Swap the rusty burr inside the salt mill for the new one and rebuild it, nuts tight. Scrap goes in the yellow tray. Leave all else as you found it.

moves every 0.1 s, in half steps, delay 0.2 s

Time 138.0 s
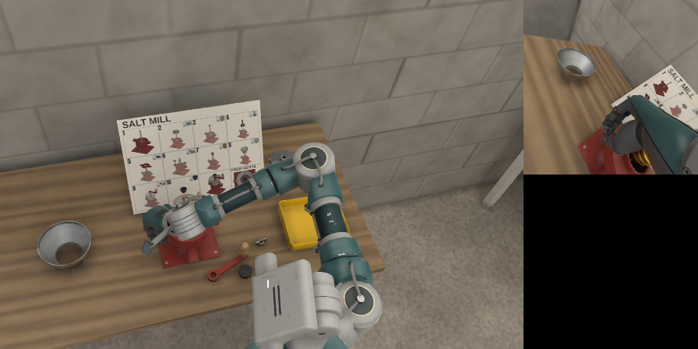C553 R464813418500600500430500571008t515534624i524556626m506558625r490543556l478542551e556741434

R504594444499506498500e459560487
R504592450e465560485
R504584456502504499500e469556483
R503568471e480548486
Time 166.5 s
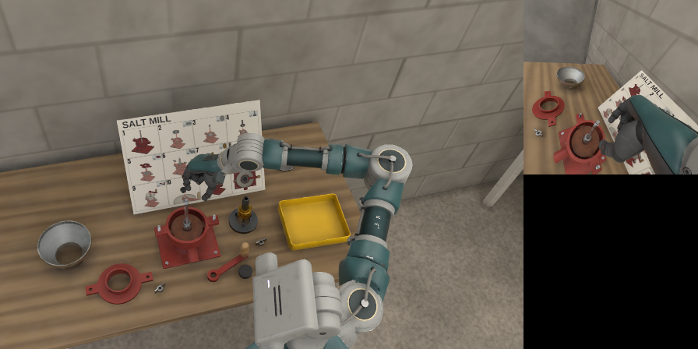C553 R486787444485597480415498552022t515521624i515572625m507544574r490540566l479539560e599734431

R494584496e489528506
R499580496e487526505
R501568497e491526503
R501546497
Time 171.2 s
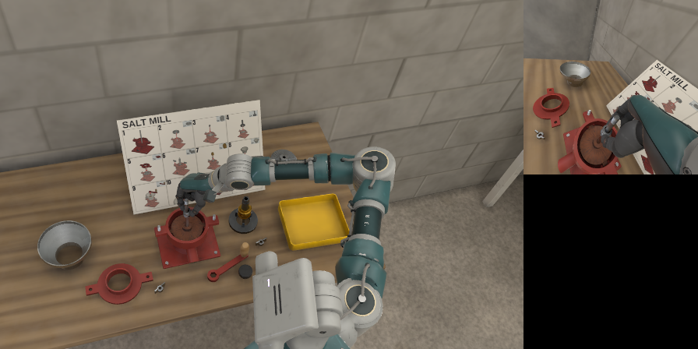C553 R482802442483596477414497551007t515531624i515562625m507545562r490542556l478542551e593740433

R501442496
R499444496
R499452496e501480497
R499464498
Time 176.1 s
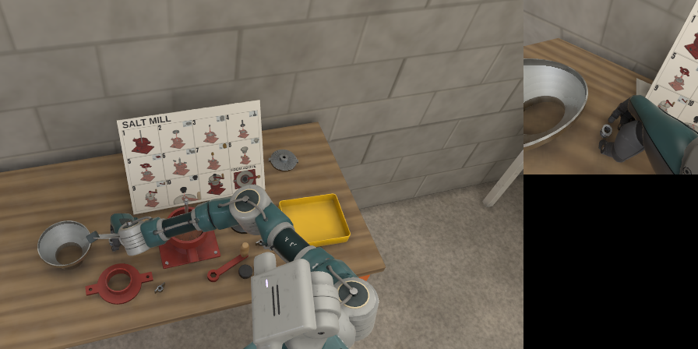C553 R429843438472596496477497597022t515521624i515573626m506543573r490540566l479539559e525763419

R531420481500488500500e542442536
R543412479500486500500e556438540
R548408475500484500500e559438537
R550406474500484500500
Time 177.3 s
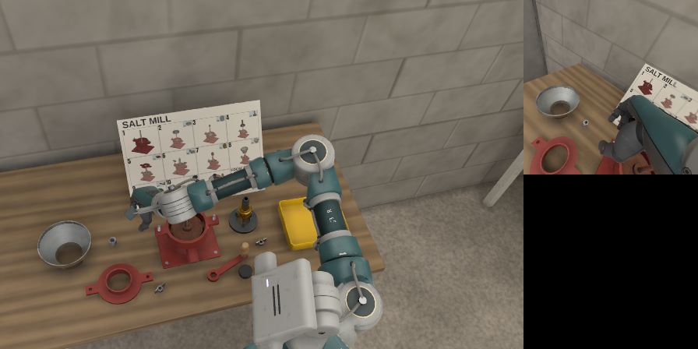C553 R455792428473596489449496586023t515520624i515574626m506543574r490540566l479539560e563729434

R589488549500468500500
R583514549498470501500
R570536543500474500500
R545562527500484500500e540528494
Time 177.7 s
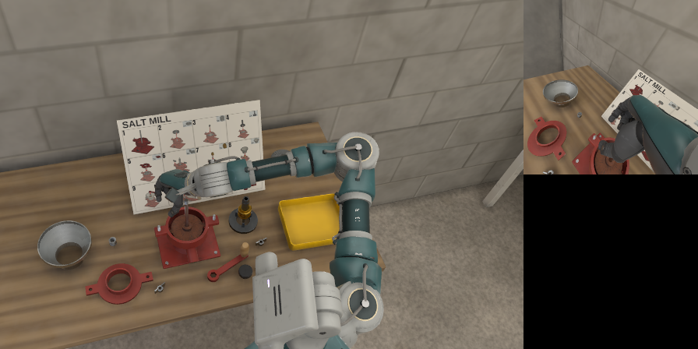C553 R474786436477596483432497573023t515520624i515574626m506543574r490540566l479539560e587731433

R521580512500492500500
R504590501
R502590499
R501584497
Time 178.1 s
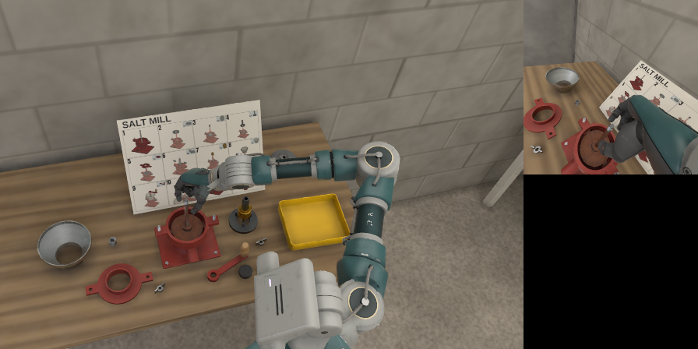C553 R482800441479596480424497565023t515520624i515574626m506543574r490540566l479539560e592737433

R501576497e487534505
R499558496e484522503
R499538496502500499500
R501518497
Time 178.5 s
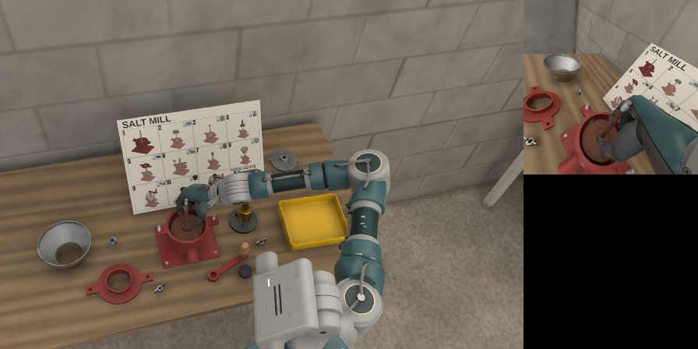C553 R482817442479596480424497565023t515520624i515574626m506543574r490540566l479539560e590744434

R501506497
hold
hold
hold
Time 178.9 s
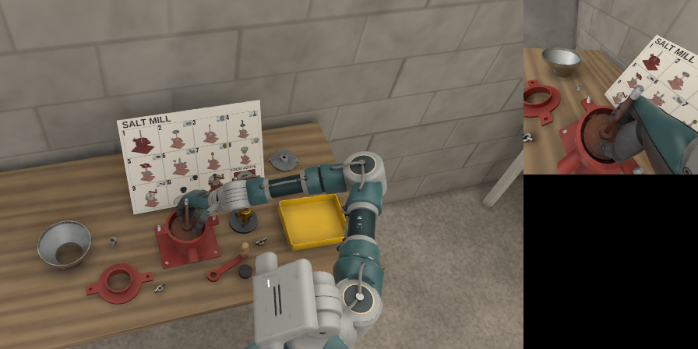C553 R482821441479596480424497565023t515520624i515574626m506543574r490540566l479539560e589745434

hold
hold
R499506496
R499512496500502500500
R499512496
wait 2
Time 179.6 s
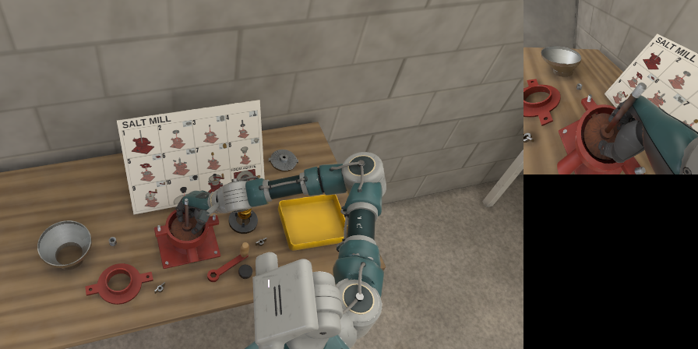C553 R482823441479596480425497566023t515520624i515574626m506543574r490540566l479539560e589747434

R499500498
R499498498
Rt499499500
R499500496t499502500i499497500
Rt500505500i500494500
Rt500505500
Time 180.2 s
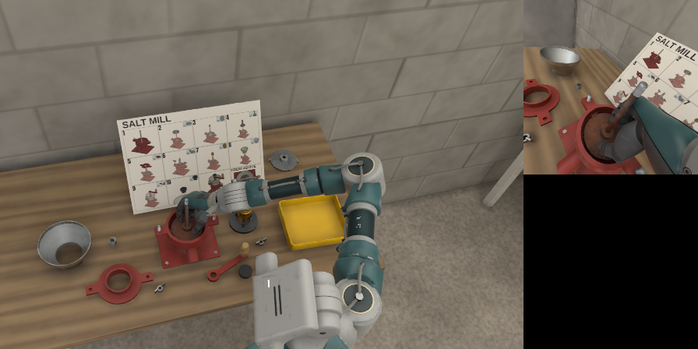C553 R482822442479596480425497566023t515520624i515574626m506543574r490540566l479539560e589747434

Rt500505500i500494500
Rt500504500i500494500
Rt500504500i500494500
Rt500504500i500499499
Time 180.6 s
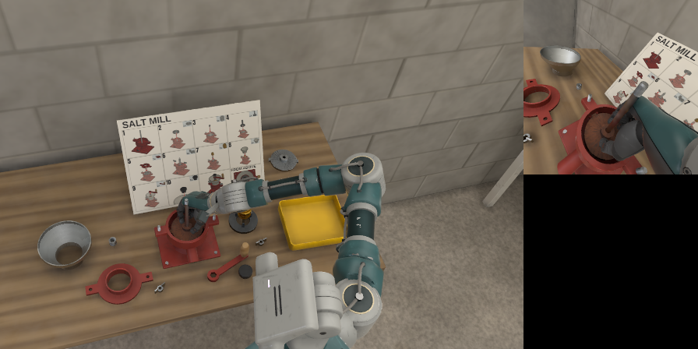C553 R482823441479596480425497566016t515525624i515568626m506543574r490540566l479539560e589747434

Rt499501500i500496499
Rt500514496i502483495m500500498r500500499l500500499
Rt502526491i505471489m500500497r500500497l501500497
Rt504534485i507464483m500500497
Rt504533486m500500497r500500497l501501497
Rt504533486m500500497r500500497l501500497
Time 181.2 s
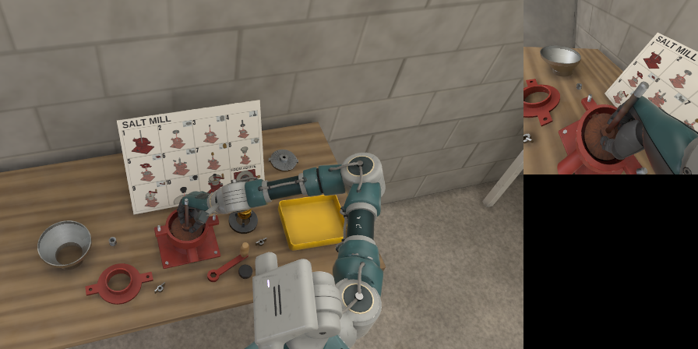C553 R482823441479596480425497566010t515528624i515564625m506544572r490540563l479539557e589747434

Rt503532486m500500497l500500498
Rm500500497r500500497l500500498
hold
R501492497t502532486m500500497r500501497l500501498
R501486497
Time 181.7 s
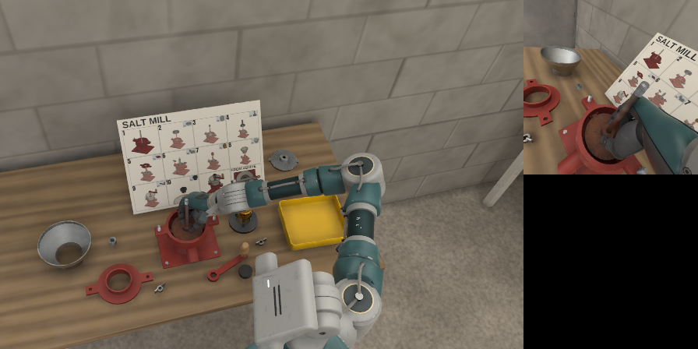C553 R482823441479596480425497566010t517529624i515564625m507544568r490540560l479539554e589747434

R499478498m500500497l500501498
R501472497i507465483m500501498r500501499
R501472497
R502476499
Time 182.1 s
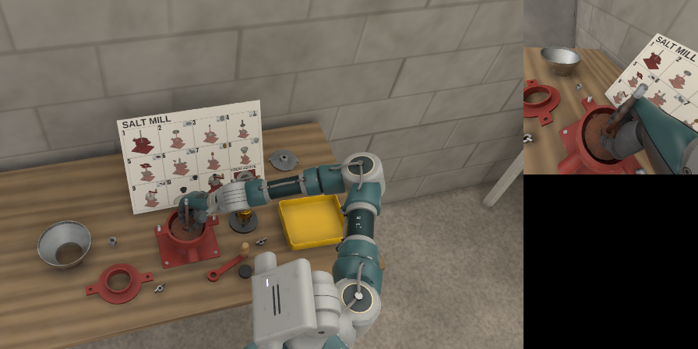C553 R482821441479596480425497566010t517529624i515564625m507544564r490541557l478541552e589746434

R502482499t500530487i507465483m500501499r499501499l500501499
Rt501523490i505474487
Rr499501499
Rt499519491
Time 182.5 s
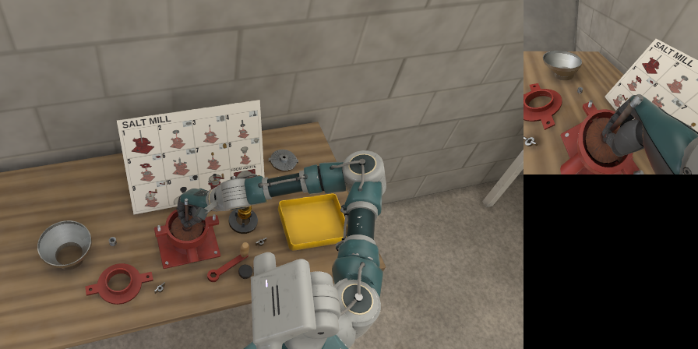C553 R481818440479596480424497565000t520543620i517551621m507545563r490542556l478541551e590745434

Rt495486504i498512503m500498508r500498507l501498507
Rt495481504i498517502
Rt495477504i498523502
Rt497483501i498517500
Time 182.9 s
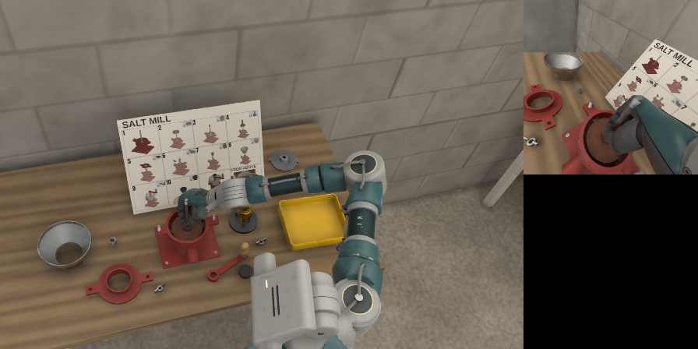C553 R481817440479595479424497565000t520543621i517553623m507545564r490542557l478541552e590744434

Rt499492500i499507500m500500502r500500502l500500502
Rt500498500i500500501m500500504
Ri500498500r500500502
R501500497r500500502
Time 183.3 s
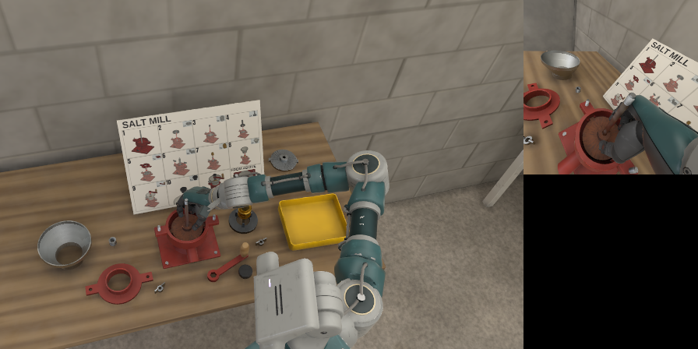C553 R482817441479596480425497566025t515519624i515576625m507543572r490540564l478540558e590744434

R501502497
R501506497
R499510498
R499508498
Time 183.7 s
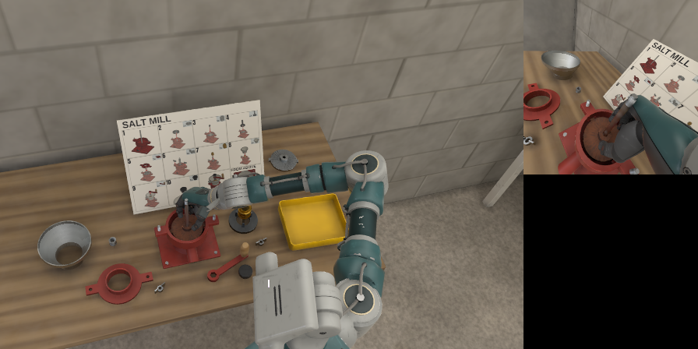C553 R482817441479596480425497566023t515520624i515574625m507543574r490540566l478540559e590744434

hold
hold
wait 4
R501510496
R501520496500498500500
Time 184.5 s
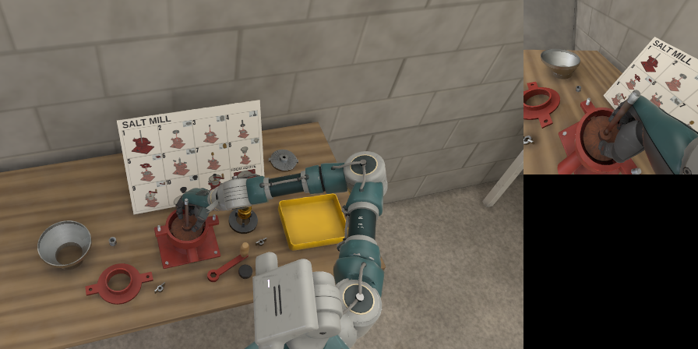C553 R482819442479596480425497566023t515520624i515574625m507543574r490540566l478540559e590745434

R499522496
R499516498
hold
hold
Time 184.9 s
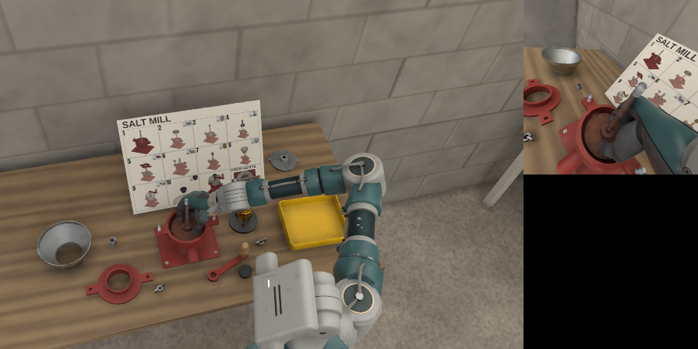C553 R482822441479596480424497565024t515520624i515574625m507543574r490540566l478540559e589747434

hold
R499502498
R499500498t499500500
hold
hold
Rt499505500i500496500
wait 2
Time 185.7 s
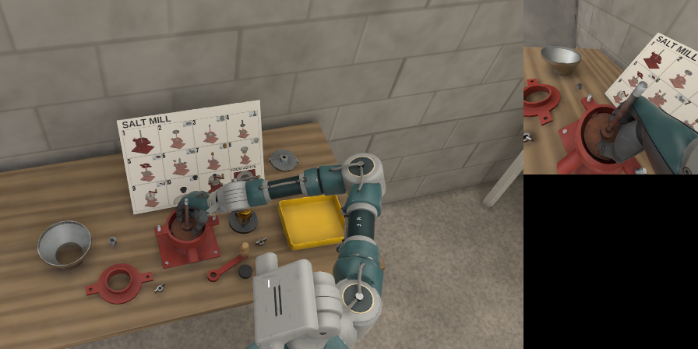C553 R482823442479596480424497565024t516519624i515574625m507543574r490540566l478540559e589747434

Rt499505500i500496501
Rt500505500
Rt500505500i500495500
Rt500505500i501493500
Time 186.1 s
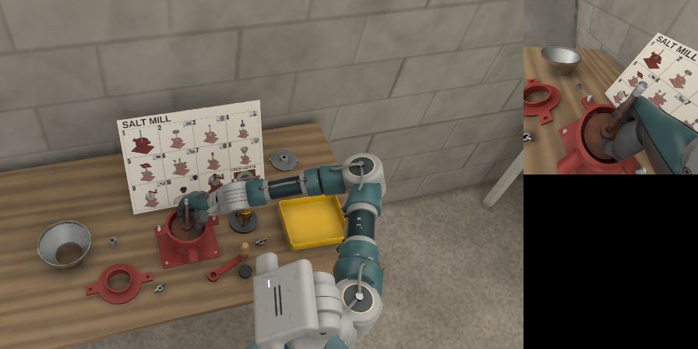C553 R482822442479596480424497565017t515524625i515569626m507543574r490540566l478540559e589747434

Rt499501499i500497499
R501502496t501515496i503484495m500500498r500500499l501500499
Rt502530488i505470487m500500497r500500497l501500498
Rt504540482i507461480m500500497
Rt504538482m500500497r500500497l500500497
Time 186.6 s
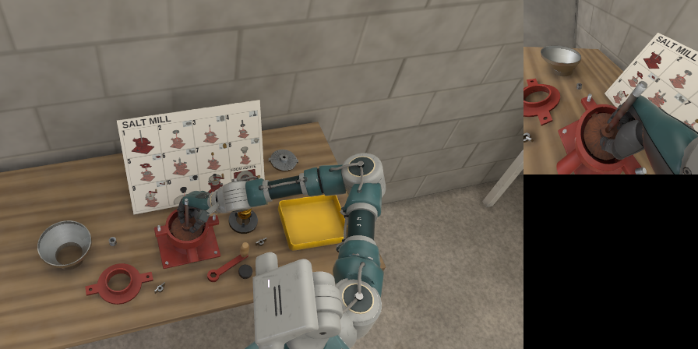C553 R482823442479596480424497565012t516527624i515566626m507543574r490540566l479540559e589747434

Rt504533486i505465483m500500497r500500497
Rt506536483i507462480m500500497l501500498
R499500498t506533486i506465483m500500497r500500497l501501498
Rt506536483i507462481m500500497l500501498
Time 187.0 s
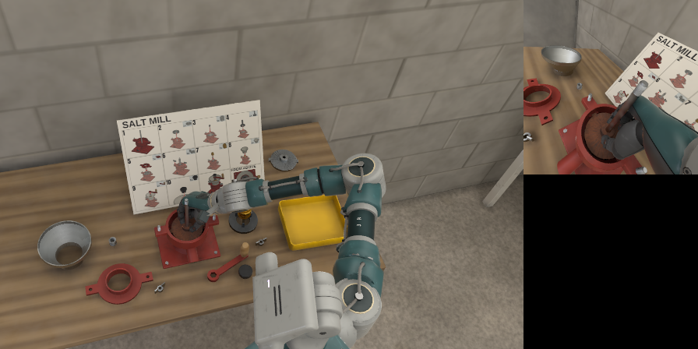C553 R482823441479596480424497565009t514530624i516566625m507544570r490540562l479540556e589747434

Rm500500497r500501497l500500498
R499496498m500500497r500501497l500500498
R499490498m500500497l500501498
R499484498
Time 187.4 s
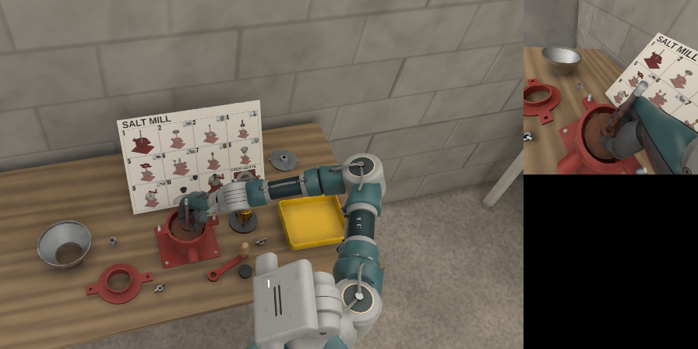C553 R482823441479596480424497565010t514530624i515565625m507544566r490541559l479540553e589747434

R499476498m500501499r500501499l500501499
R499472498
R499474498e501482502
R501478497r500501499
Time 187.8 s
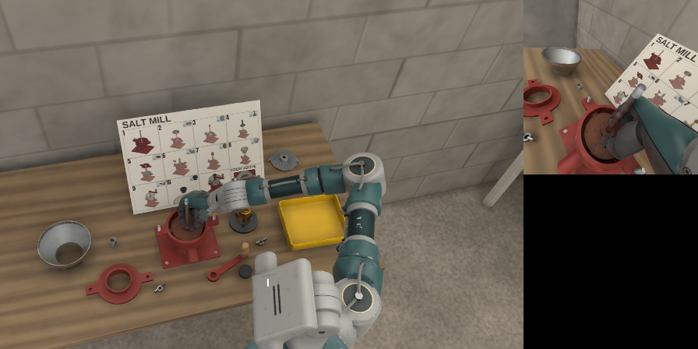C553 R482821441479596480424497565010t514530624i515565625m507544563r490541557l478542551e590746434

R499484496
hold
hold
hold
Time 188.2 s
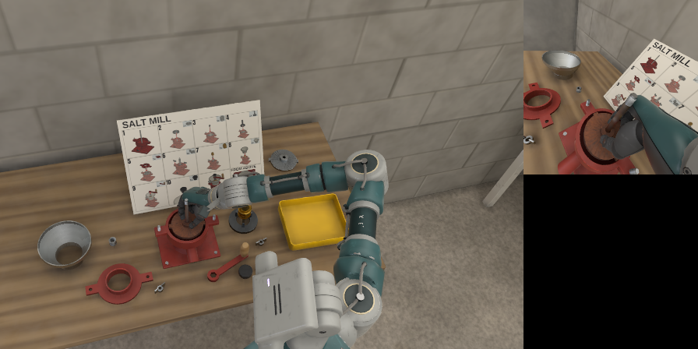C553 R482817442479596480424497565010t516530624i515565625m507545563r490542556l478542551e590744434

R501482497
R501466497
R499456496
R499456496
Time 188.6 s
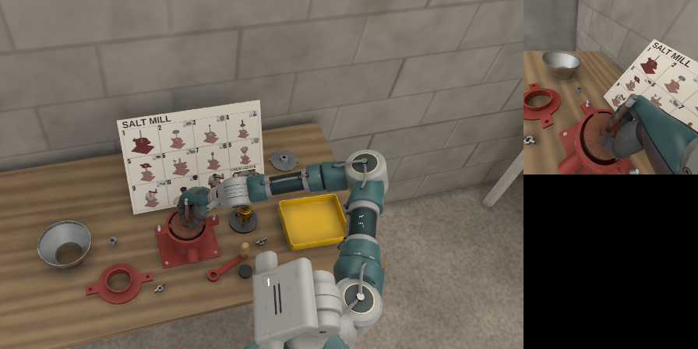C553 R482817441479596480424497565010t516530624i515565625m507545563r490543556l478542551e590743434

R501458496
R501458497
R499456496
R499456496
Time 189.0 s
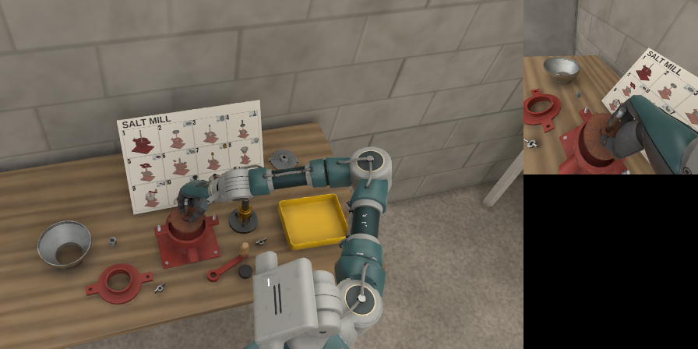C553 R482807441479596480424497565010t516530624i515565625m507545563r490543556l478542551e592739433

R499456496e501480497
R501456497e503478497
R501456497e505478496
R499456498
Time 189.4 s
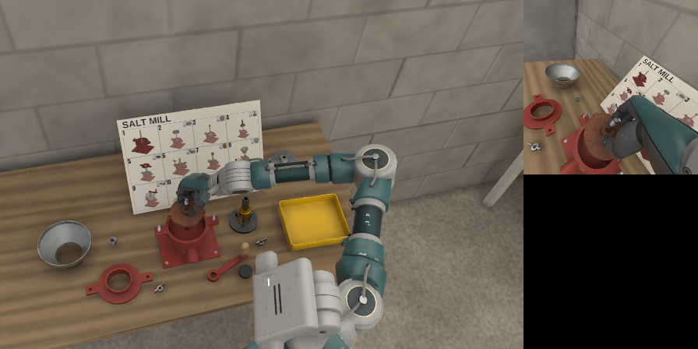C553 R482799441479596480424497565010t516530624i515565625m507545563r490543556l478542551e593735433

R499456496
R499456496
R501458496
R501458496
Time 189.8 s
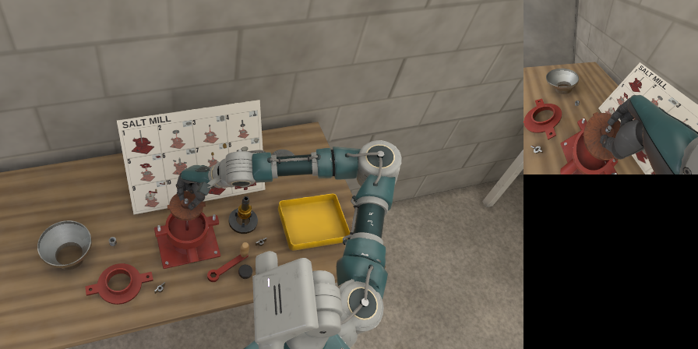C553 R482791442479596480424497565010t517530624i515565625m507545563r490543556l478542551e594732432

R499462496
R499472498
R499482498
hold
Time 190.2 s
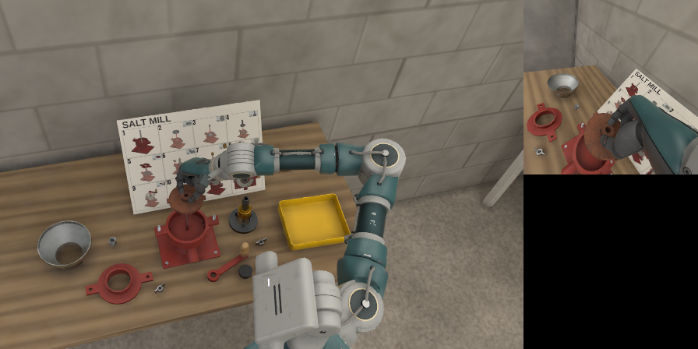C553 R482783441479596480424497565010t517530624i515565625m507545563r490543556l478542551e594730432

hold
hold
hold
hold
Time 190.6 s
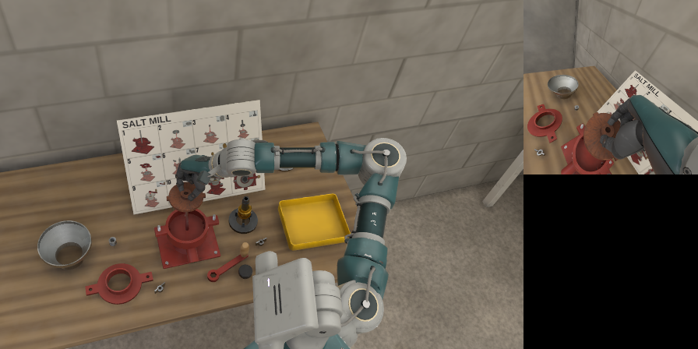C553 R482782442479596480424497565010t517530624i515565625m507545563r490543556l478542551e594729431

hold
R501488496
R501478496
R499476496t503536483i508462480
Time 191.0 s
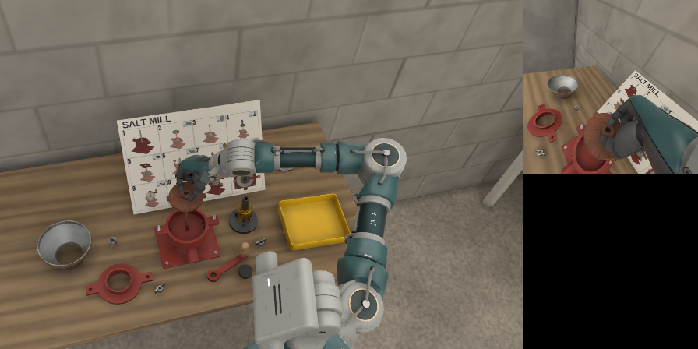C553 R482782442479596480424497565010t517530624i515565625m507545563r490543556l478542551e595729431

R499480498
hold
hold
R501496496
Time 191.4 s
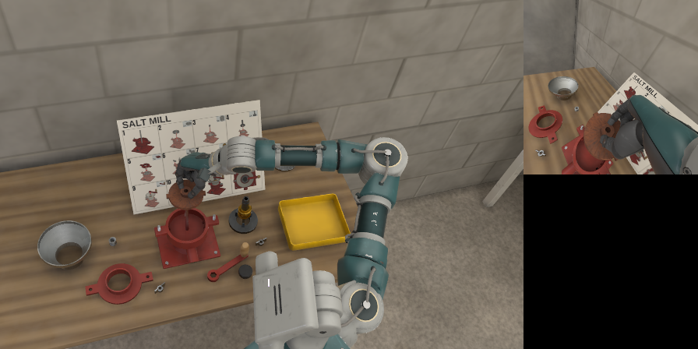C553 R482779442479596480424497565010t516530624i515565625m507545563r490543556l478542551e595728431

hold
hold
Re503520503
Re500542506
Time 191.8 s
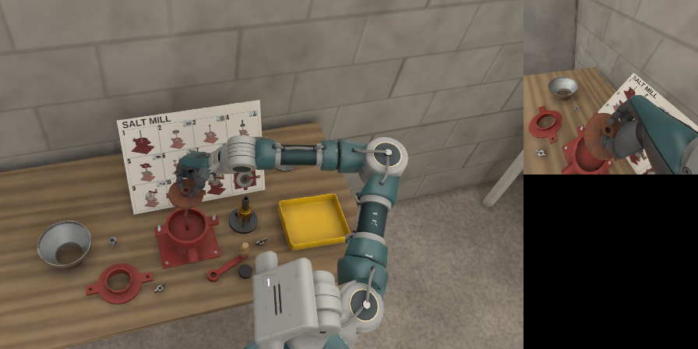C553 R482779441479596480424497565010t516530624i515565625m507545563r490543556l478542551e595728431

Re498554507
Re502558506
Re499556504
hold
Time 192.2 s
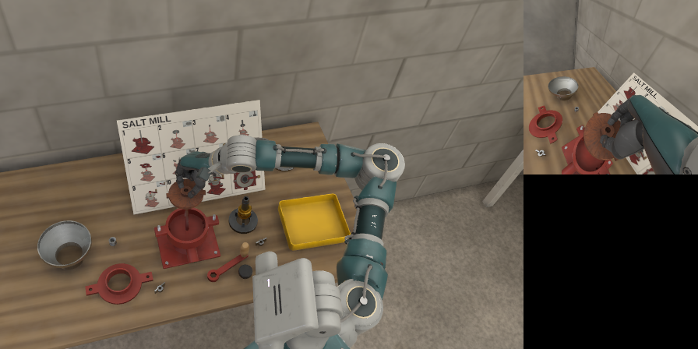C553 R482779441479596480424497565010t516530624i515565625m507545563r490543556l478542551e595738432

hold
hold
hold
Rt502537483
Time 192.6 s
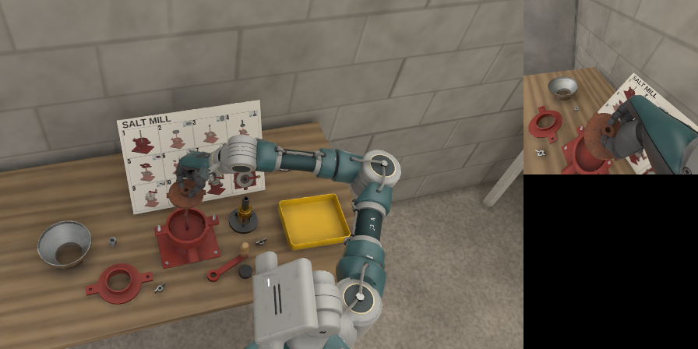C553 R482779441479596480424497565010t516530624i515565625m507545563r490543556l478542551e594742433

hold
R499496498502500499500
hold
hold
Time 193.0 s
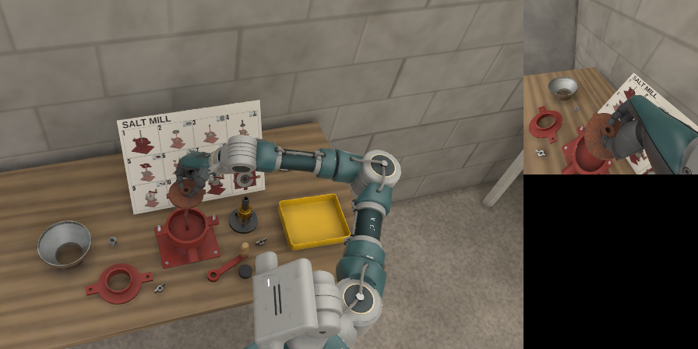C553 R482779442479596480424497565010t515530624i515565625m507545563r490543556l478542551e594742433

R501496496
hold
hold
hold
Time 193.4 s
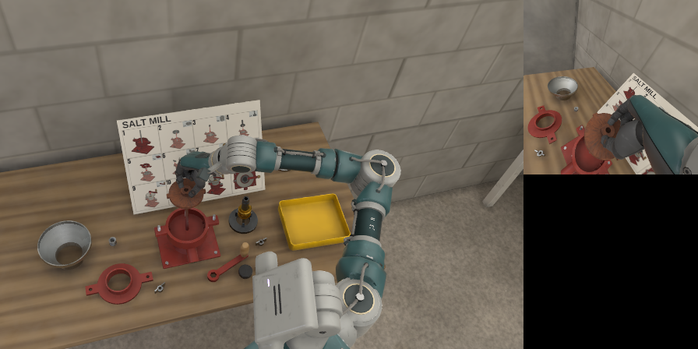C553 R482779441480596481424497565010t515530624i515565625m507545563r490543556l478542551e594742433

hold
hold
hold
R517494500500506500500
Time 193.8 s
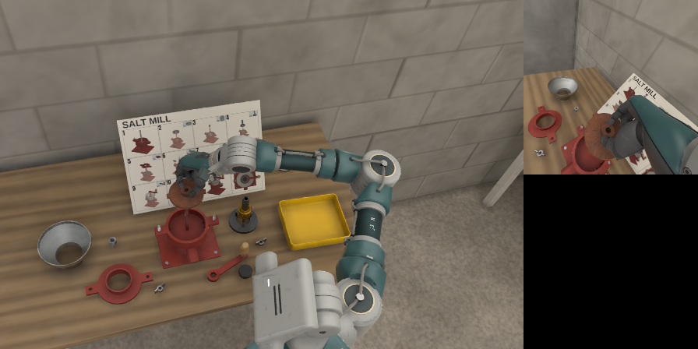C553 R482779441480596481424497565010t515530624i515565625m507545563r490543556l478542551e594742433

R535492505500512500500
R556490508500518500500
R565488509500522500500
R574488510500524500500
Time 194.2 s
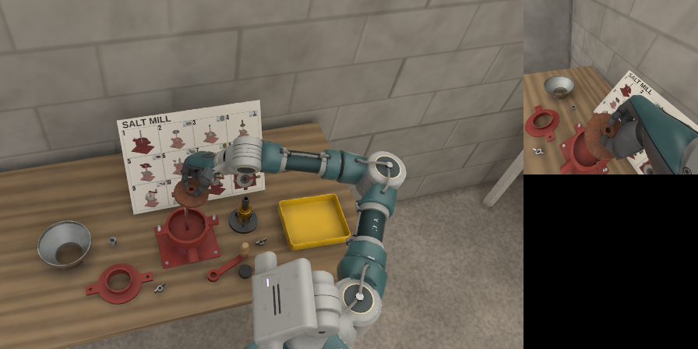C553 R488778443478596482429497571010t514530624i515565625m507545563r490543556l478542551e600742431

R576488512500526500500
R579488513500526500500
R579488513499526498500
R580492512499528498500t506537483
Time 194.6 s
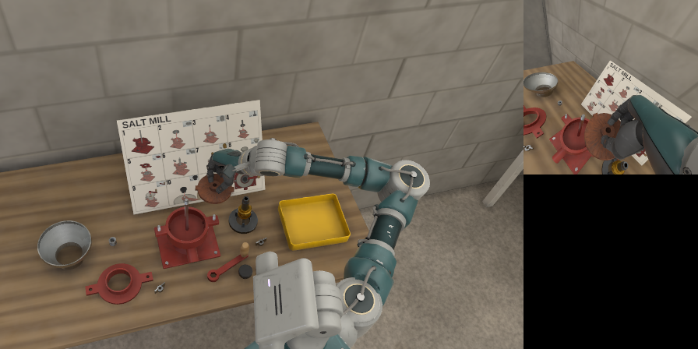C553 R504776446475596486444497583010t514530624i515565625m507545563r490543556l478542551e614742425

R580496512500528500500
R580502512500526500500
R579510513499526498500
R577518514499526498500
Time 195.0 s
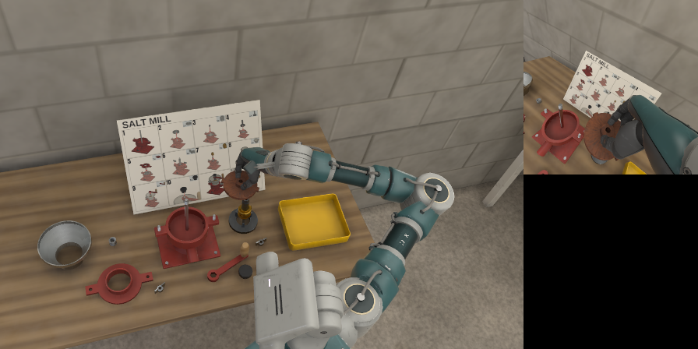C553 R519776449473596491459497591010t516530624i515565625m507545563r490543556l478542551e623743419

R572526513500526500500
R570534512500524500500
R567540509500522500500
R562544508501522497500
